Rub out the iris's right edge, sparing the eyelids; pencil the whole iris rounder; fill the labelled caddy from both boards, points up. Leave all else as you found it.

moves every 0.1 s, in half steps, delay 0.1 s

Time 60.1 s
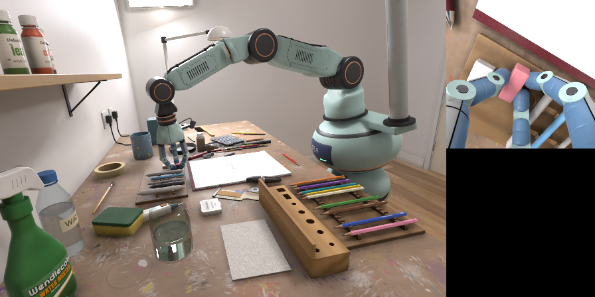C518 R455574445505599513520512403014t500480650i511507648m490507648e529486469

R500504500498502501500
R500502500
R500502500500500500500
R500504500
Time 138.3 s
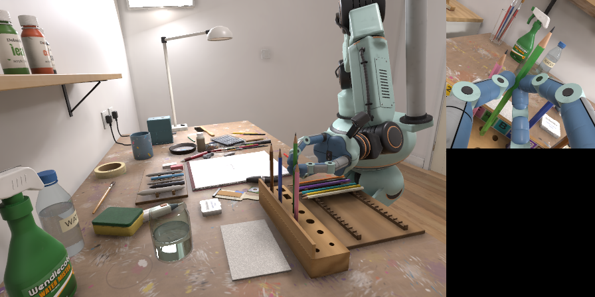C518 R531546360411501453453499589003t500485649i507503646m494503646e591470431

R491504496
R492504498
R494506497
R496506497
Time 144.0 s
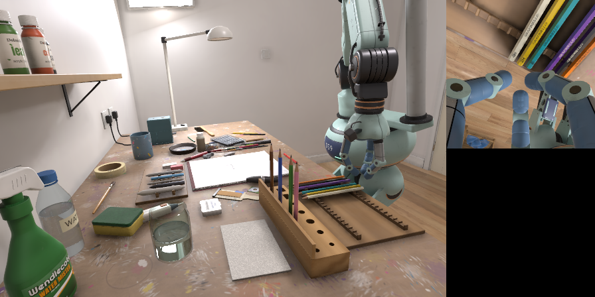C518 R583568396500600504480496598015t500481647i512507647m488507647e596443452

R501500502505500502500
hold
hold
Rt500495500i496498500m496502500
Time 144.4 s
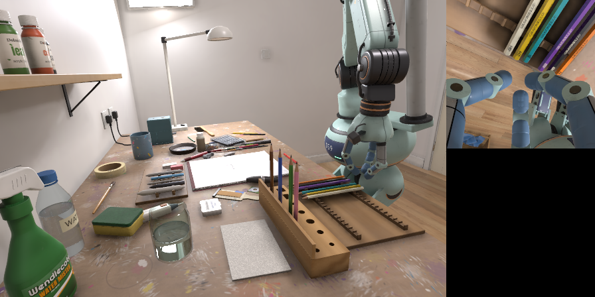C518 R583568397498599510481490598015t500481647i512507647m488507647e597444450

Rt500493500i493496498
Ri493496497m496502500
Rt500497500i493496497
Ri496498498
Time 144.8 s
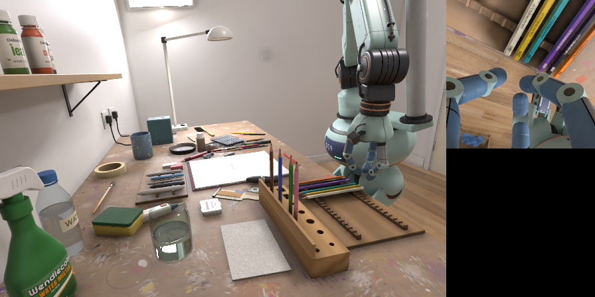C518 R583568397498599510481490598017t500474647i506503645m484509647e597444450

hold
hold
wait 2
R503508501496506500500
R504516503490514498500
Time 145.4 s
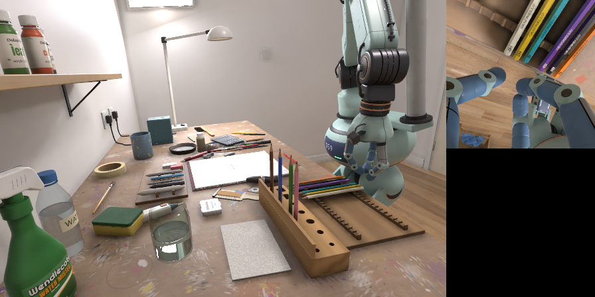C518 R584568397498600510481490598016t500474647i503502643m484509647e597444450

R504524503486522499500
R501530502483524498500
R496524500488516499500
R490516498
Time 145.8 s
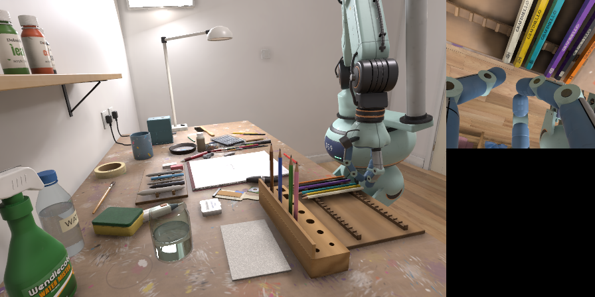C518 R584574397500600500497500600016t500474647i503502643m484509647e595444451

R487508498
R485504497
R486500496
R488500495
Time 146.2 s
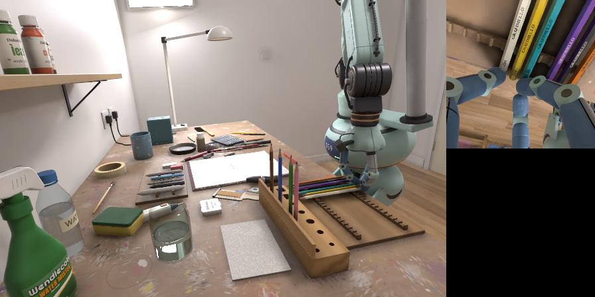C518 R581575396500600499498501600016t500474647i503502643m484509647e594446451

R493500495
R495500496
R498500496
hold
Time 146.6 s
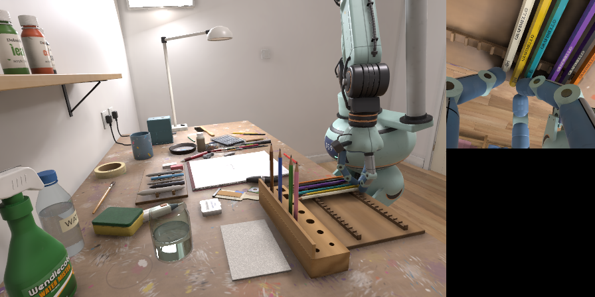C518 R580575395500600499498501600016t500474647i503502643m484509647e593446450

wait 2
Rt500505501
hold
Rt500506501
Rt500507499
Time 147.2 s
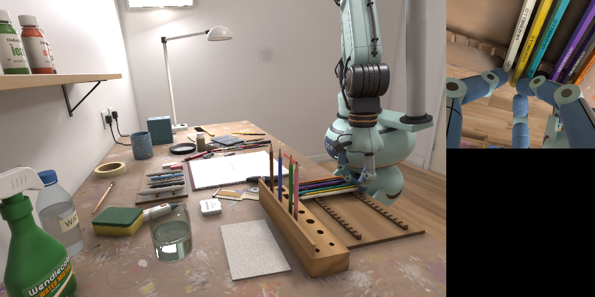C518 R580575395500600499498501600014t500477648i503502643m484509647e593446450

hold
Rt500504499
Rt500506498i499499499
Rt500508498i499498499
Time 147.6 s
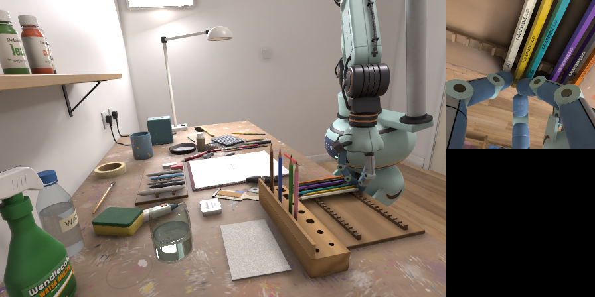C518 R580575395500600499498501600011t500482647i503502643m484509647e593446450

Rt500510496i499498498
Rt500510496i499496498
hold
Rt500505497i498492497
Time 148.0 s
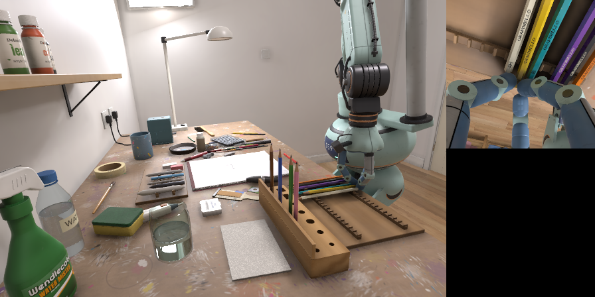C518 R580575395500600499498501600008t500487646i503504643m484509647e593446450

Rt500502498i496490496
hold
R505500502
R511500503
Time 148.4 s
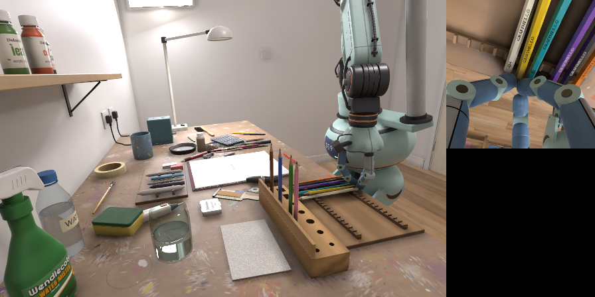C518 R580575395500600499498501600008t500486646i503502643m484509647e593446450

R515500503
R519500501
R517500502
R513500502
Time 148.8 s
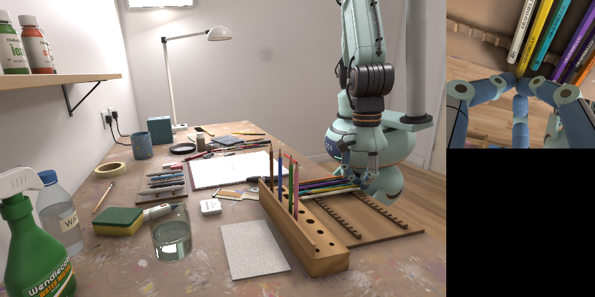C518 R583575395500600499498501600008t500485646i502502643m484509647e594446450

R508500502
hold
R500500500
hold
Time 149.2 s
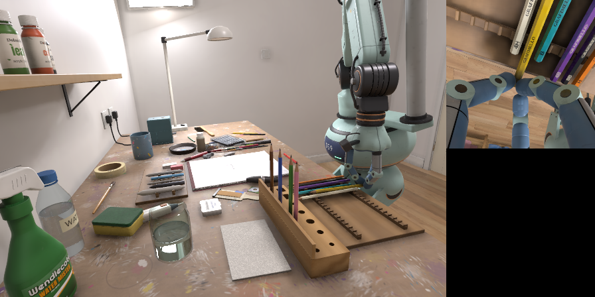C518 R585575396500600499498501600008t500485646i502502643m484509647e595445450

Rt500494500i506504503m504498500
Rt500495499i507504503
Rt500495499m504498500
Rt500497500i506503502m504498499
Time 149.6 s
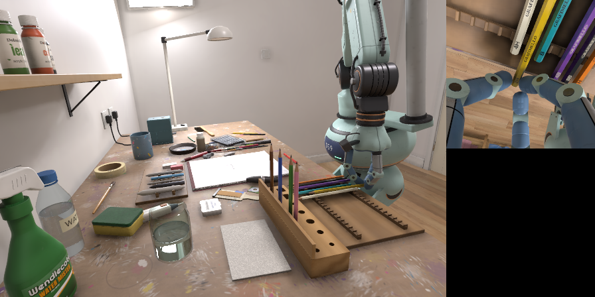C518 R585575396500600499498501600013t500481645i507504646m487508647e595445450

Ri503501501
Rt500500501i501501500
hold
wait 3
R500500500503494501500
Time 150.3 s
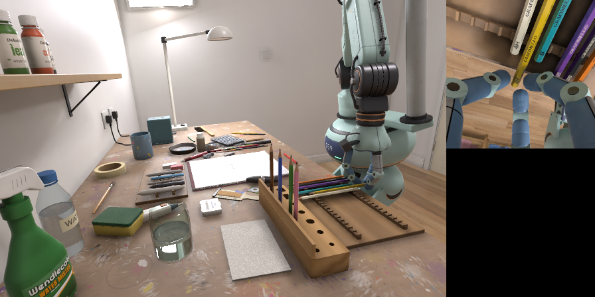C518 R585575396500600499498501600014t500479646i510506646m490506646e595445450

R499500498507488501500
R498500496513482500500
R496500497516478500500
R495500498512482501500
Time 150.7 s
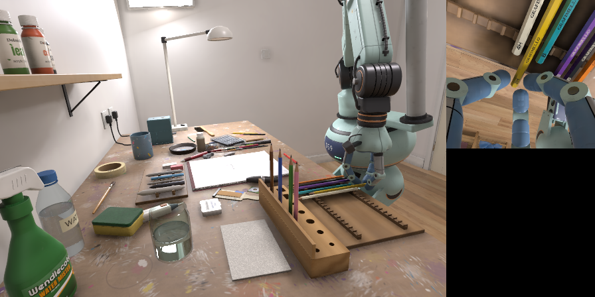C518 R584575396500600504489496599014t500479646i510506646m490506646e595447448

R490500498507490501500
R486500496
R489500497
hold
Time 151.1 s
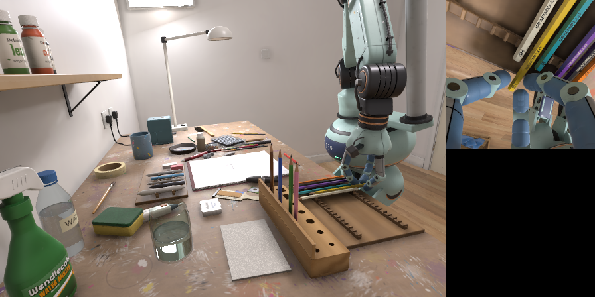C518 R582575395499599510481489598014t500479646i510506646m490506646e595449446

R499500498
hold
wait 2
Rt500504501i495497499m505497499
Rt500506501
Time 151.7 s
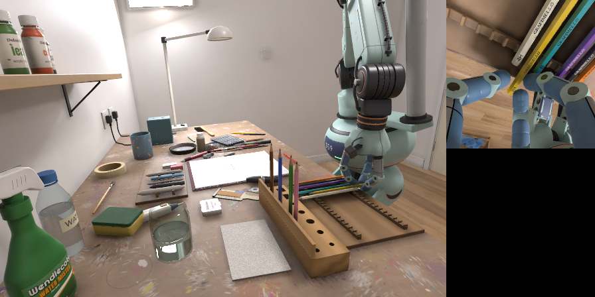C518 R582575395499599510481490598013t500479646i510506646m490506646e595449446

Rt500506500
Rt500508498
Rt500508498
Rt500507499i497497498m503497498
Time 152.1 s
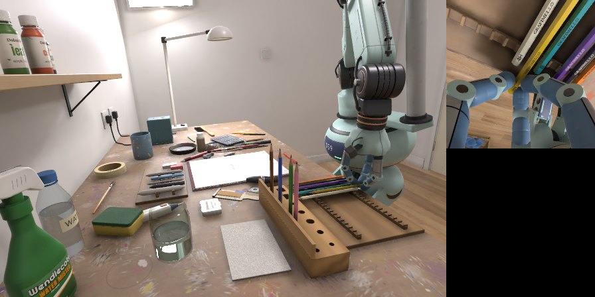C518 R582575395499599510481490598005t500485647i507505646m493505646e595449446

Rt500507499i495495497m505495497
Rt500509498i494493496m505493497
Ri494492496m505493496
Ri494492495m505493496
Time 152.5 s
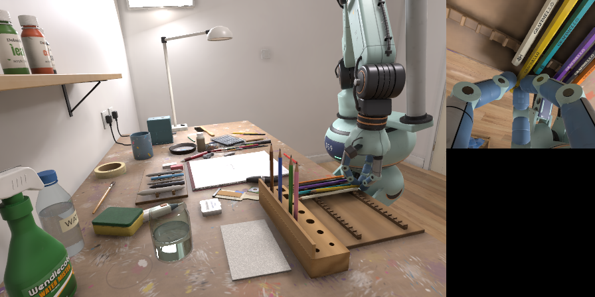C518 R582575395499599510481490598002t500487649i506504646m494504646e595449446

hold
hold
R500490500
R500478500
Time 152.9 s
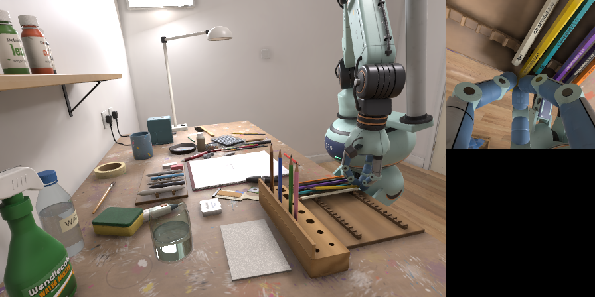C518 R582575395499599510481490598002t500487649i506503646m493503646e595449446

R500472500i499500500
R500474500
R500484500
Rm505495496
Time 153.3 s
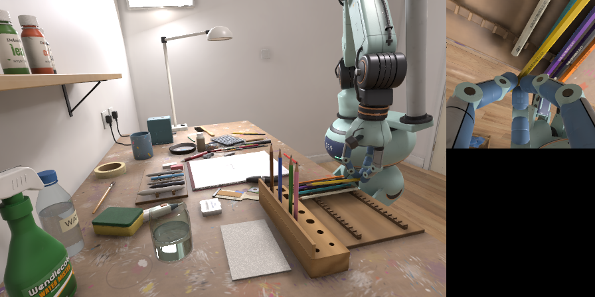C518 R582569395499599510481490598002t500488649i506505646m493503646e596446448

hold
Rm505495497
hold
R500500491500498500500
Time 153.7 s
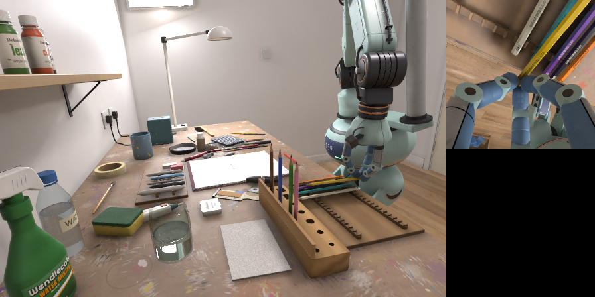C518 R582569395499599510481490598002t500488648i506505647m493504646e596446449

R499500480501496502500
R498502467499492503500
R497504456499488503500
R498504454499488503500
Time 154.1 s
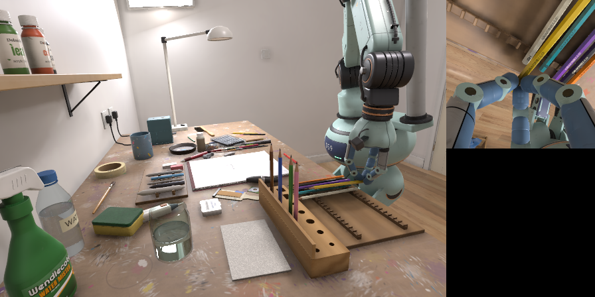C518 R581569390497599510476489597002t500489648i507505647m493504646e596448446

R499508455499490503500
R498512471498492501500
R499514489
R499510498
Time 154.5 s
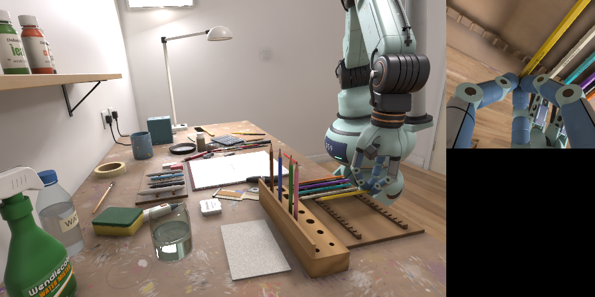C518 R581571382495599510470489595002t500489648i507505647m493504646e597453441

hold
hold
hold
R500500500501502502500
R501502502499504503500
